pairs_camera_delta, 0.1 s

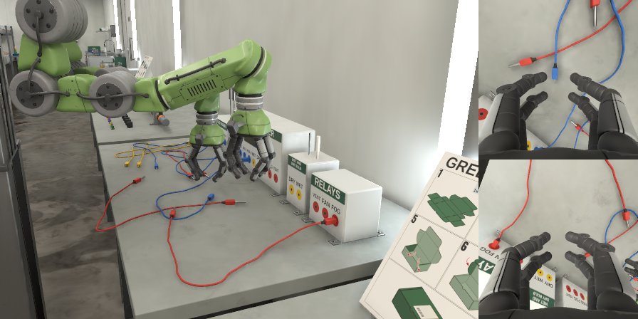R 23 29 967, 0 96 29, -89 -13 44, 22, tips 18 -19 147, 18 19 146, -18 19 147, -18 -19 146. L -89 43 1177, 0 96 29, -98 -6 20, 35, tips 18 26 146, 18 -26 146, -18 -26 147, -18 26 147. Base. Camera 454, 0 -96 -29

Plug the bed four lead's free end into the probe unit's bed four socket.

R: position x=+0 y=+0 z=+0 grip=+1 thumb thumb_x=+0 thumb_y=-1 thumb_z=+0 index index_x=+0 index_y=+0 index_z=+0 middle middle_x=+0 middle_y=+1 middle_z=+0 ring ring_x=+0 ring_y=+0 ring_z=+0 | L: position x=+5 y=+25 z=-1 rotation rx=-0.3 ry=+1.5 rz=+0.1 grip=-9 thumb thumb_x=+0 thumb_y=-4 thumb_z=+0 index index_x=+0 index_y=+5 index_z=+0 middle middle_x=+0 middle_y=+5 middle_z=+0 ring ring_x=+0 ring_y=-4 ring_z=+0 | base forward=+0 left=+0 turn_left=+0.0
